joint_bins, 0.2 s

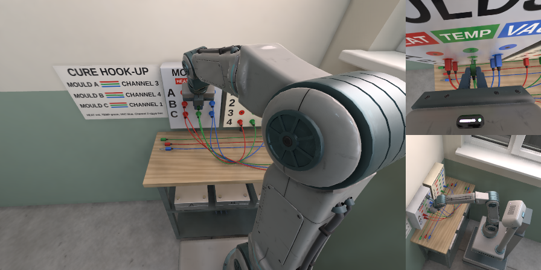R joints -9 4 10 97 -13 53 25, 557 133 222, 48 -1 -88, -1 -100 0, 13. Torso joints 319. Base. Camera 8 146 539, 76 -4 -65, -6 -100 0

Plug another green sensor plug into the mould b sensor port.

128 135 127 120 128 129 127 0 128 128 128 128
